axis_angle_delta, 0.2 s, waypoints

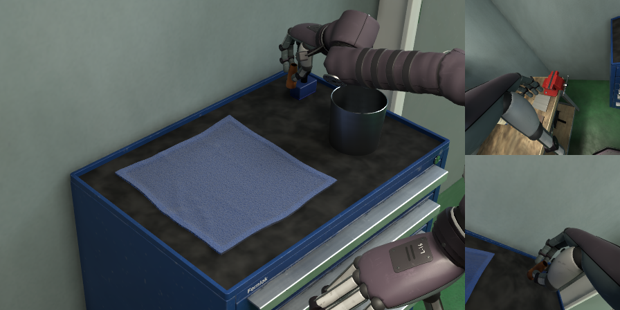R 457 -937 1093, 18 -31 -93, 44 -82 36, 13, tips 15 28 139, 21 54 140, 4 57 140, -12 50 136, -27 53 121. L 411 -51 1264, 0 0 -100, -100 0 0, 114, tips 15 24 137, 21 -109 141, 4 -109 141, -13 -110 136, -28 -111 118. Camera 584 535 1916, 0 -81 -58, -100 -1 2

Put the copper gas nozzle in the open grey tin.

right position: -11.2 6.5 4.7; rotation: 0.85 0.42 -0.31 17.5; gripper: 0.0; thumb: 0.0 1.4 -0.4; index: -0.1 -0.7 -0.3; middle: 0.0 -0.6 -0.2; ring: 0.0 0.0 0.0
left position: 0.0 0.0 0.0; rotation: -0.61 -0.79 -0.05 0.1
